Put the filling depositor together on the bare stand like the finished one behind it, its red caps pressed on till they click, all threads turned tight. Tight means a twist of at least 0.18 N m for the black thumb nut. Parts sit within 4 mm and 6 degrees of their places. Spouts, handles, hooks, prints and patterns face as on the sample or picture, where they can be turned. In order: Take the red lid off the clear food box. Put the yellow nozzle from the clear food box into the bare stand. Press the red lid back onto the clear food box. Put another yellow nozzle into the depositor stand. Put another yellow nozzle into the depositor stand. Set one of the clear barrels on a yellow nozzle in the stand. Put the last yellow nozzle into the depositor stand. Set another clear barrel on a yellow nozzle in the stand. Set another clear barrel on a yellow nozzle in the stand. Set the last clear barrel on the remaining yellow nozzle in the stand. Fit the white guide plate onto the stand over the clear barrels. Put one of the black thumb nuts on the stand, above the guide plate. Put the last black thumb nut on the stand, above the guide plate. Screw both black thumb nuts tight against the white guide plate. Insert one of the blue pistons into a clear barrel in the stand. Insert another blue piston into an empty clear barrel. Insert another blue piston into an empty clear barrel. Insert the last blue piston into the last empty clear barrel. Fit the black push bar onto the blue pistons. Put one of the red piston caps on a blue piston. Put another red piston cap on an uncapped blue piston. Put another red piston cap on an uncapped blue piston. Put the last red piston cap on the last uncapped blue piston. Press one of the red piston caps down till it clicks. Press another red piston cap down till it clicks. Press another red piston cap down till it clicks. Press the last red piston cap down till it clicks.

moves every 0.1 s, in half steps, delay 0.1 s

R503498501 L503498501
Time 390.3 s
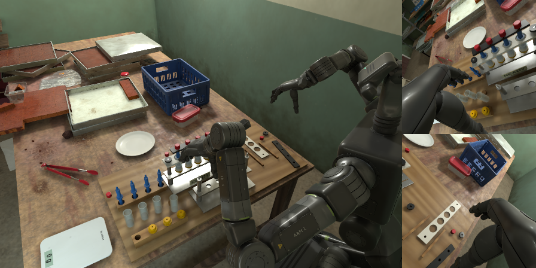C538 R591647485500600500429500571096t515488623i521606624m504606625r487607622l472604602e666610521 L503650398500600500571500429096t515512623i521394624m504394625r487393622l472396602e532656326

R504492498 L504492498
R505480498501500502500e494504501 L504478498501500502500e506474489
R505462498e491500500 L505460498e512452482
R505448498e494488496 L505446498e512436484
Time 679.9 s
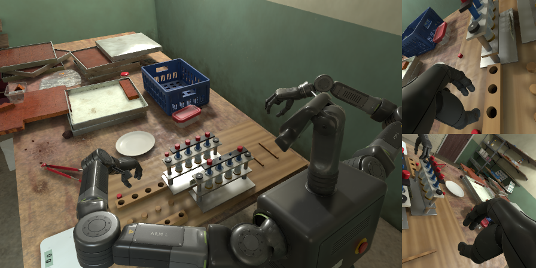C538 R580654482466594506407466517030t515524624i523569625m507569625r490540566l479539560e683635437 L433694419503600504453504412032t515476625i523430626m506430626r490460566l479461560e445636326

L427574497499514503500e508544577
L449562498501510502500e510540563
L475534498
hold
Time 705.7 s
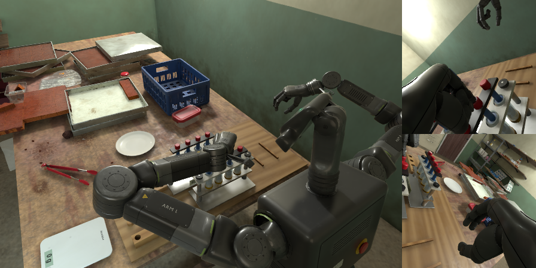C538 R590654488466594506407466516030t515524624i523569625m507569625r490540566l479539560e685637435 L529664432514588545472547416000t521456580i517451625m506456575r490459566l478461559e452619346

L497534499
Li500501500
Li500503499
Li501506498
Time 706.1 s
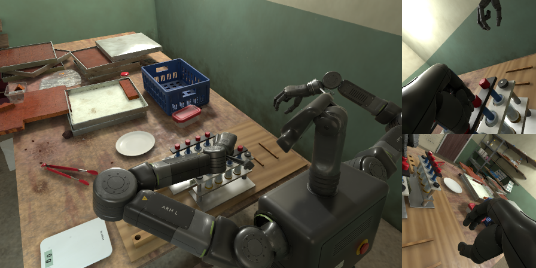C538 R590654488466594506408466517030t515524624i523569625m507569625r490540566l479539560e685637435 L530665432514588546472548417000t521456580i516446626m506456575r490459566l478461559e451621346

Li502510497
Li502513496
L499528503i502515495
L499510503
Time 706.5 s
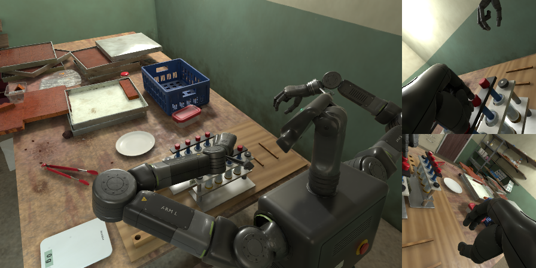C538 R590654488466594506407466516030t515524624i523569625m507569625r490540566l479539560e685637435 L529665432514588546472548417000t521456580i516444627m506456575r490459566l478461559e451621345

L500490504i503515495
L511480510i503515495
L529476516e524466535
L545480524i500501500e528472553
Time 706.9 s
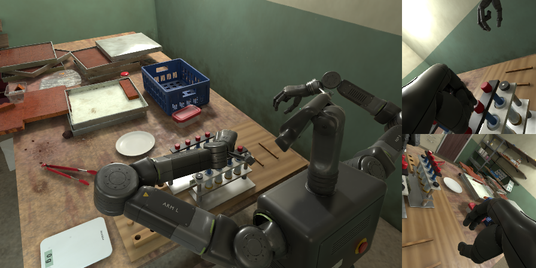C538 R590654488466594506407466517030t515524624i523569625m507569625r490540566l479539560e685637435 L531663434514589543472546416000t521456580i519458622m506456575r490459566l478461559e452618347

L552492528i499498501e534484566
L538510521i499496501
L515518509i499498501
L499526498i499497501
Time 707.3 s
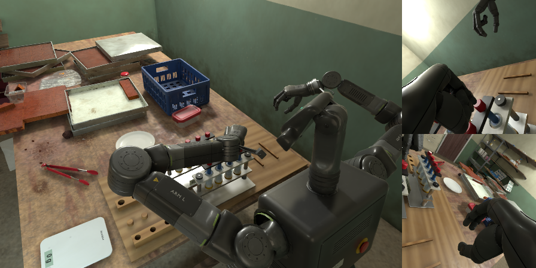C538 R590654488466594506408466517030t515524624i523569625m507569625r490540566l479539560e685637434 L539662439514589543471545415000t521456580i518455623m506456575r490459566l478461559e458614357

L498526496
L500528496
L499534498
L497534499i500503499
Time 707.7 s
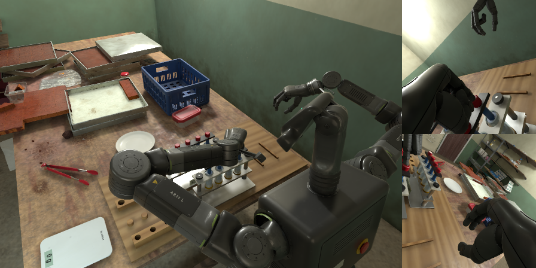C538 R590654488466594506407466516030t515524624i523569625m507569625r490540566l479539560e685636434 L539665438514588545472547416000t521456580i516446626m506456575r490459566l478461559e457618359

Li501508498
Li502510497
Li502512496
hold
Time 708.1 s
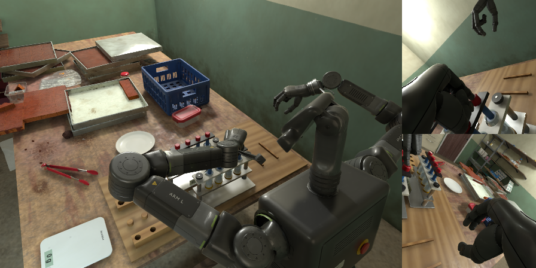C538 R590654488466594506407466516030t515524624i523569625m507569625r490540566l479539560e685636434 L539665438514588546472548417000t521456580i516445626m506456575r490459566l478461559e457620359

L497532499
Li501507498
Li501507498
L496516500
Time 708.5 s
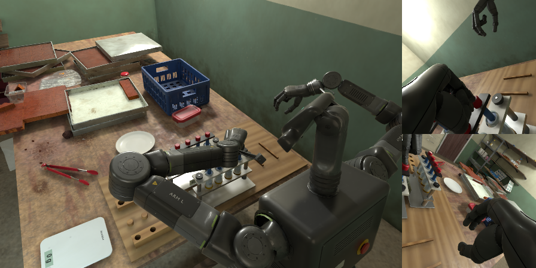C538 R590654488466594506408466517030t515524624i523569625m507569625r490540566l479539560e685637434 L540665438514588546472548417000t521456580i517449625m506456575r490459566l478461559e457620359

L496490500i502511496e507470497
L493462499i502512496e510450483
L489436496i501507497
L463428481498500501500i500499500
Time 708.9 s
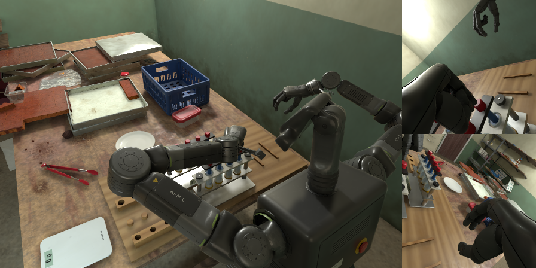C538 R590654489466594506407466517030t515524624i523569625m507569625r490540566l479539560e685637435 L539661439514589543472545416000t521456580i518458622m506456575r490459566l478461559e457615358

L428446466496498502500i499497501
L401464459e474482382
L391474456496498500500i499497501
L394482457i500497501
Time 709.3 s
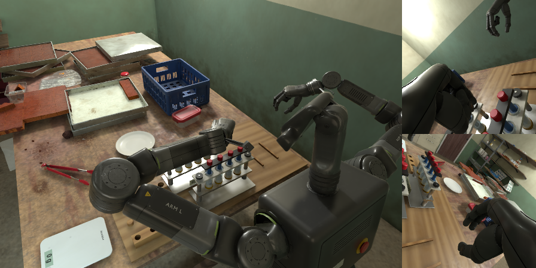C538 R590654488466594506407466517030t515524624i523569625m507569625r490540566l479539560e685636434 L524651432513590542472544415000t521456580i518455623m506456575r490459566l478461559e455608340

L394482457496498502500
L393490455495498502500i500500501
L393492455495500502500
L393496455495500502500i500499500
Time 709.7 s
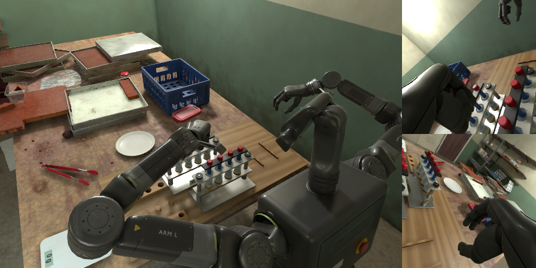C538 R590654488466594506408466517030t515524624i523569625m507569625r490540566l479539560e685637434 L503648424512591539473541413000t521456580i518453624m506456575r490459566l478461559e451611318

L393498455495500502500
L391500456495500502500i499498501e499552439
L393500455495500502500e503546446
L393504455e505542452
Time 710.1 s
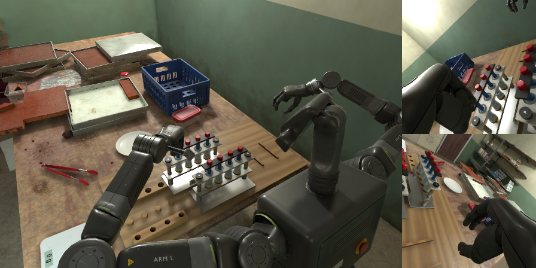C538 R590654488466594506407466517030t515524624i523569625m507569625r490540566l479539560e685637435 L478648415511593536473538411000t521456580i517453624m506456575r490459566l478461559e450625301

L394508457496498502500e505536463
L399520459495498502500e505532467
L403532460495498502500e506528473
L432530471
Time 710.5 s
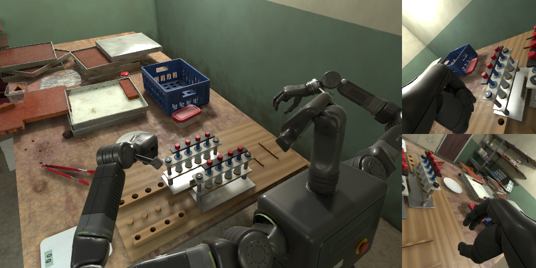C538 R590654488466594506407466517030t515524624i523569625m507569625r490540566l479539560e685637434 L460651407510593534474536410000t521456580i517452625m506456575r490459566l478461559e451631295

L468514486
hold
hold
hold
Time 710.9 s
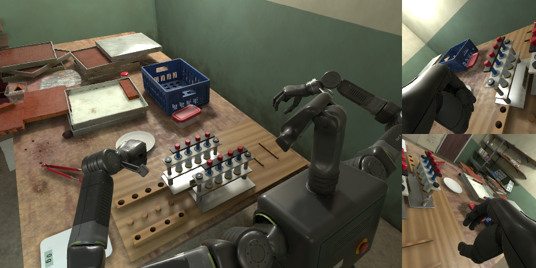C538 R590654488466594506407466517030t515524624i523569625m507569625r490540566l479539560e685637434 L453654405510594533474535410000t521456580i517452625m506456575r490459566l478461559e451633293

hold
hold
L502498499
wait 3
R510504502502496514500t500496500i500505500m500504500
R519508505504492529500t500490500i500510500m500510500
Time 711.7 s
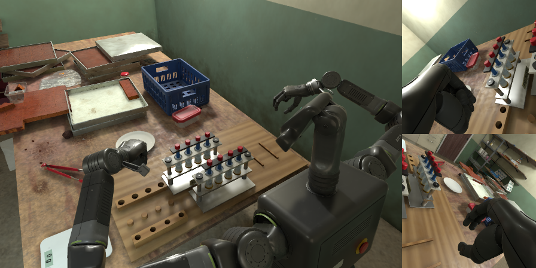C538 R590654488466594506407466517030t515524624i523569625m507569625r490540566l479539560e685637434 L454654405510594533474535410000t521456580i517452625m506456575r490459566l478461559e451633293

R520508506504494524500t500485500i500515500m500515500
Rt500483500i500516500m500517500
R499498498501500502500t500482500i500517500m500517500
Rt500482500i500517500m500517500 L499500498
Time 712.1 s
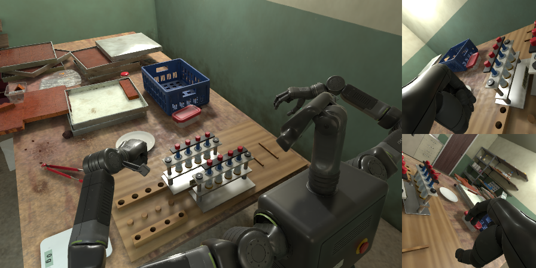C538 R592655489454588507412453512065t515507624i523587625m507587625r490540566l479539560e688640431 L454654405510594533474535410000t521456580i517452625m506456575r490459566l478461559e451633293

Rt501484499i500513500m500516500
Rt501490498
Ri500505499 L502498499
Ri500503499
